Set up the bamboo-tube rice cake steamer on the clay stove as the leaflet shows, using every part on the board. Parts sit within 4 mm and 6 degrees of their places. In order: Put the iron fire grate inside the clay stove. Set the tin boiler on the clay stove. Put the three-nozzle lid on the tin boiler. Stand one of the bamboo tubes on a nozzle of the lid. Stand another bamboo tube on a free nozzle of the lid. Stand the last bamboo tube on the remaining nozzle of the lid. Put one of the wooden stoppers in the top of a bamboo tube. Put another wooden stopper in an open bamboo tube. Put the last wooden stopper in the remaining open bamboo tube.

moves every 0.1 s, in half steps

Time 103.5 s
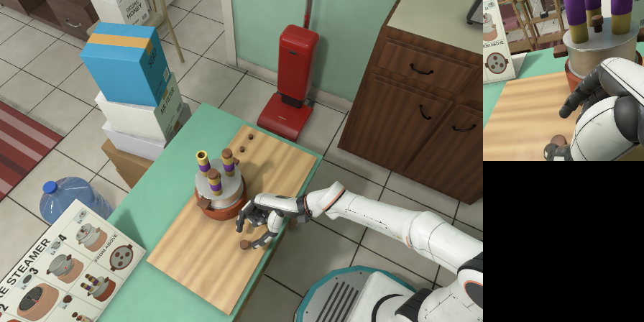C560 R494751329446568450432500573028t522533676i522601678m509562605r486557594l469555585e598642276

R498518495500500500500
hold
hold
hold
R498512499
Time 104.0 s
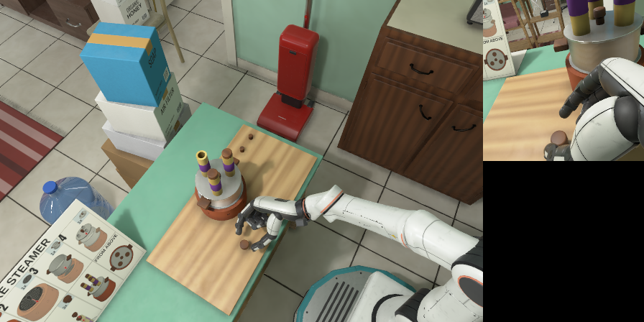C560 R494753328446568450432500573028t522533676i522601678m509562605r486557594l469555585e597643278

R495526497
R494532495
R494530493502500501500t500502500i500497500
R496526494t500504500i500494500
R497516497t500504500
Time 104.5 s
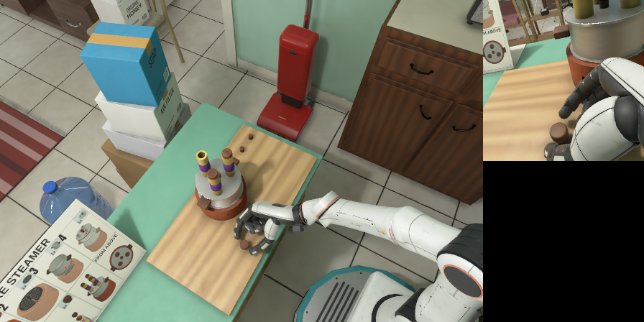C560 R492761327446568450432500573024t522534676i522598678m509562605r486557594l469555585e593644283

R499508497t500504500i500494500
Rt500503500i500494500
Rt500503500i500494500
Rt499504500i500494500
Ri500494500
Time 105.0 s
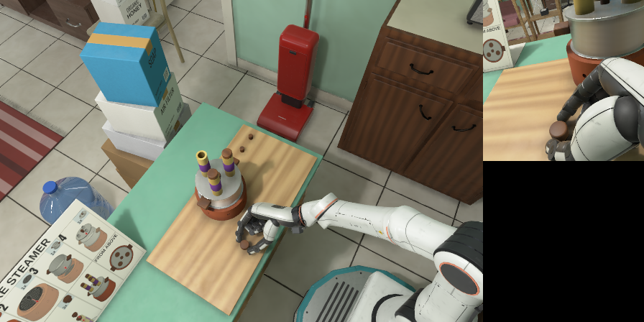C560 R492762327446568450432500573015t522540676i522589679m509562605r486557594l469555585e592644284

Rt499504500i500493500
Rt500502500i500496499
Rt501507498i501493497m500500498r500501498l501501498
Rt501512497i502489496m500499495r500500496l501501496
Rt501513496i502488496m500499495r500500496
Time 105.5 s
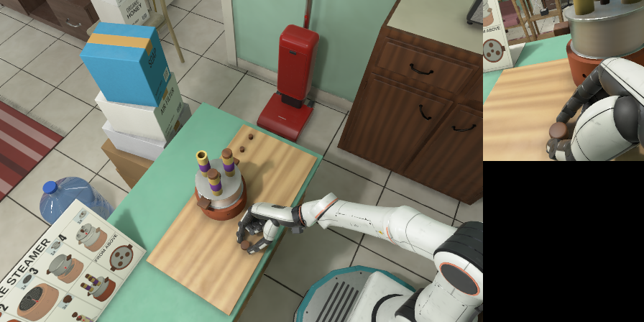C560 R492762327446568450432500573012t521541677i522586678m509562603r486557592l470556583e592644284

R504490502t501514497m500500495r500500496l501501496
R506472505t501513497m500500495r500500496l501501496
R508448510i502488496r500500496
R507428514m500500496r500501496l500501497
R501412516500500500500m500500496r499501496l500501497
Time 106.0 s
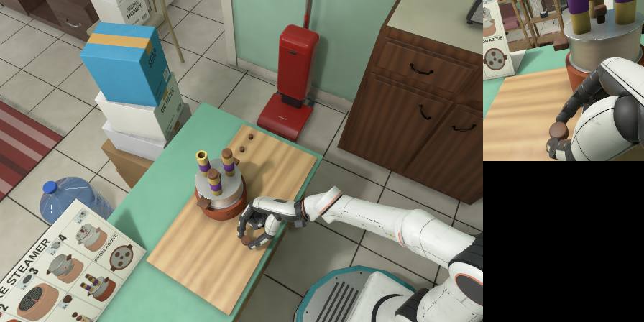C560 R493752329446568451432500574011t521542676i522586678m509562596r486557585l470557577e597642277

R494402517500502500500
R492396518m500500496r499501496l500501497
R490394517500502500500
R490398517m500501497r500502498l500501498
R488396517500502500500
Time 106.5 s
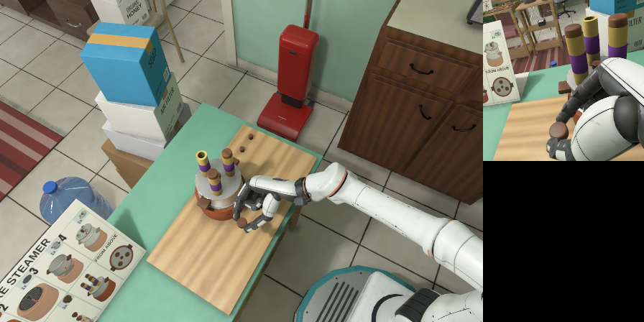C560 R491725334445568452434500575011t521542676i523586678m509562591r486559580l469559573e605642266

R488396517m500502498r500502499
R490400517499502502500
R486398520499504502500
R484402526
R474412538500502500500
